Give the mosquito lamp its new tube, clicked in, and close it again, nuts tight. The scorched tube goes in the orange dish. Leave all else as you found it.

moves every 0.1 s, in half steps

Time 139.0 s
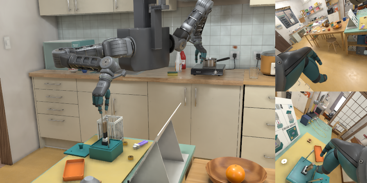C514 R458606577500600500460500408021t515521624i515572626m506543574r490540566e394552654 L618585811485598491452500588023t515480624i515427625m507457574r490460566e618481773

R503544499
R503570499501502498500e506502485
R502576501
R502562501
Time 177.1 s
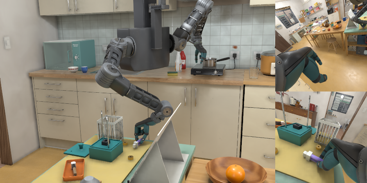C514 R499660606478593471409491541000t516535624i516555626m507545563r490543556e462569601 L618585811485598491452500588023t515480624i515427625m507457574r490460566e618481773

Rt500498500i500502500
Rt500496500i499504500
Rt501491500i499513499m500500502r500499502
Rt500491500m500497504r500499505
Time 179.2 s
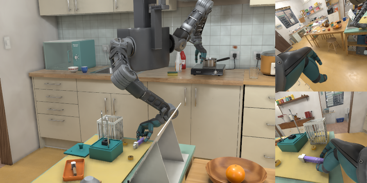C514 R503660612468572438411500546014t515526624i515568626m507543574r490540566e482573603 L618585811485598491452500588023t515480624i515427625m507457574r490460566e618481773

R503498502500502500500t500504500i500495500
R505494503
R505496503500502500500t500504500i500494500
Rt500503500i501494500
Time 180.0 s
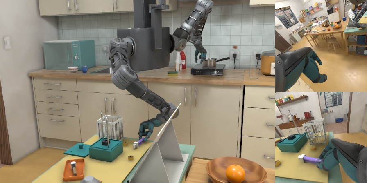C514 R504659613467572439412500547002t515533624i516557626m507543574r490540566e482573603 L618585811485598491452500588023t515480624i515427625m507457574r490460566e618481773

Rt500504499i500495498m500500499
Rt501509497i501491496m500500497r500500497
Ri501492497
Rm500500497r500500497
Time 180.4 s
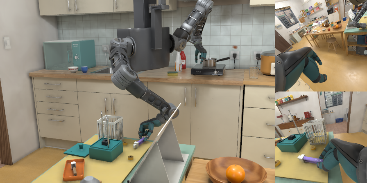C514 R504660613467572439412500547001t515533624i516555625m507543572r490540563e482573603 L618585811485598491452500588023t515480624i515427625m507457574r490460566e618481773

Rm500500497r500500497
Rm500500497
Rm500500497r500500497
hold
R500496500502500497500m500500497r500501497
R498482496514502485500
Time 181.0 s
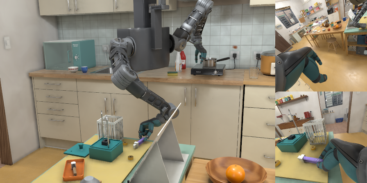C514 R504659613467572439412500547001t515534624i516555625m507544567r490541559e482572603 L618585811485598491452500588023t515480624i515427625m507457574r490460566e618481773

R493468491528502472500m500500497r500501498
R489460484538502467500
R488460481543500470500m500501498r500501499
R489460479547500472500
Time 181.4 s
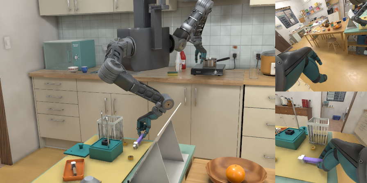C514 R502653611484590459413507549001t515534624i516555625m507544564r490542557e464562599 L618585811485598491452500588023t515480624i515427625m507457574r490460566e618481773

R486460476546500474500
R483462469546500474500
R482466468546500474500
R481470465546502474500
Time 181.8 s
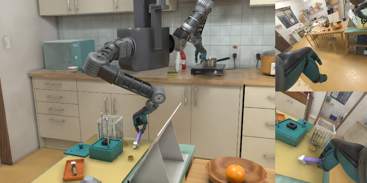C514 R500645607502600491414506551002t515534624i516555625m507545564r490542556e446555601 L618585811485598491452500588023t515480624i515427625m507457574r490460566e618481773

R480474463546500474500
R478478459546500474500
R476482458546500474500
R476486458544500473500
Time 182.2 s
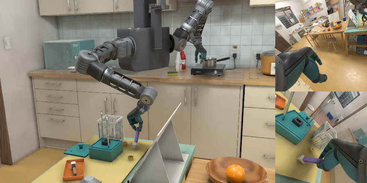C514 R496640600521595524416505554002t515534624i516555625m507545564r490542556e436553605 L618585811485598491452500588023t515480624i515427625m507457574r490460566e618481773

R476490458544500473500
R476496458543500474500
R478500459539500477500
R483502469530498481500
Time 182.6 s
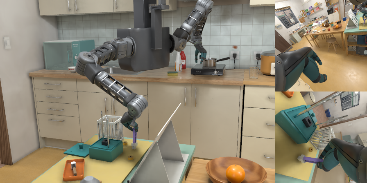C514 R492638592537578550417504555001t515534624i516555625m507545564r490542556e437555605 L618585811485598491452500588023t515480624i515427625m507457574r490460566e618481773

R491502481520498486500e521506492
R495502492
R498500496503500499500
hold
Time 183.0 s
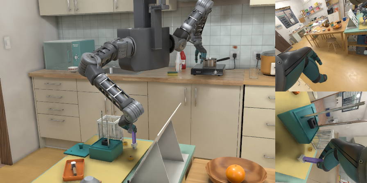C514 R490638590541571558417504555001t515534624i516555625m507545564r490542556e440556604 L618585811485598491452500588023t515480624i515427625m507457574r490460566e618481773

R500500500
hold
hold
R502502497503500502500
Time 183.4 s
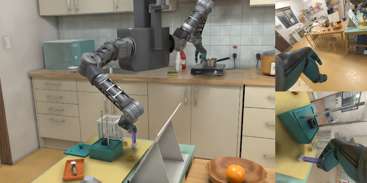C514 R490638590541571558417503555001t515534624i516555625m507545564r490542556e440556604 L618585811485598491452500588023t515480624i515427625m507457574r490460566e618481773

R503506495505500503500t501506498i501494498r500501500
R502508497t501506499
R500506500502500501500i501495499m500500501r500500501
R498504499t501506499
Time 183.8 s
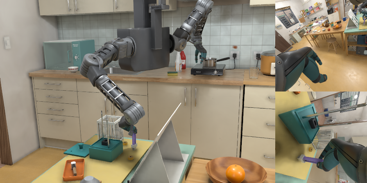C514 R491639590540570559416501555002t515533624i516556625m507545564r490543556e443557603 L618585811485598491452500588023t515480624i515427625m507457574r490460566e618481773

Rr500499501
Rm500500501
Rr500500501
hold
Rr500500501
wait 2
R499502502t500503499i500497499
Rt501500500i500499500
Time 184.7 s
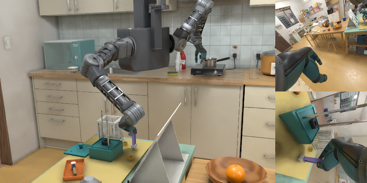C514 R491640589540570559416501555002t515533624i516556626m507545565r490542558e443558603 L618585811485598491452500588023t515480624i515427625m507457574r490460566e618481773

Rt500498500i500502500
R502502501t501496500i500504500
Rt500490500i499513499m500500502r500499502
Rt500486500i499517499m500501503r500499504
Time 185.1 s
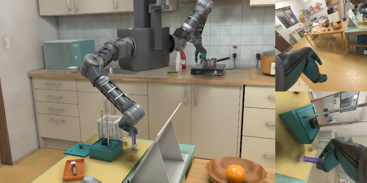C514 R491640590540570560416501555009t515529624i516561626m507545566r490542559e443558603 L618585811485598491452500588023t515480624i515427625m507457574r490460566e618481773

Rt500491500i499513500m500499506r500499505
R500500500497500501500r500499505
R503496499485492510500m499499505
R506492501470486519500
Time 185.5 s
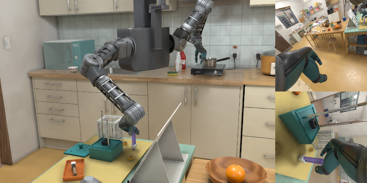C514 R490640589537573557416501554024t515520624i515574626m507544572r490540565e443557603 L618585811485598491452500588023t515480624i515427625m507457574r490460566e618481773

R510492503460482525500m500500502r500500501
R508492507455478525500
R506494506456468520500m500500501
R506494506458456517500
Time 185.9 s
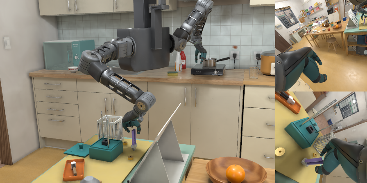C514 R491639589516592536408501538024t515519624i515574626m506544574r490540566e441553603 L618585811485598491452500588023t515480624i515427625m507457574r490460566e618481773

R507496504466444510500
R507498504474438505500
R502500504483434501500
R501500503490432501500
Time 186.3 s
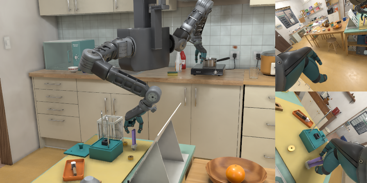C514 R492639590500598520400500496024t515519624i515574626m506544574r490540566e442551602 L618585811485598491452500588023t515480624i515427625m507457574r490460566e618481773

R499500502497430501500e497490501
R502500501502430501500
R503498499506432501500
R502500501509432505500
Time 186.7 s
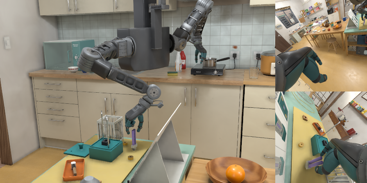C514 R492639590490598517414500449024t515519624i515574626m506544574r490540566e440549603 L618585811485598491452500588023t515480624i515427625m507457574r490460566e618481773

R502500501511432509500
R502500501510436511500
R503500499507448509500
R502500501506464506500
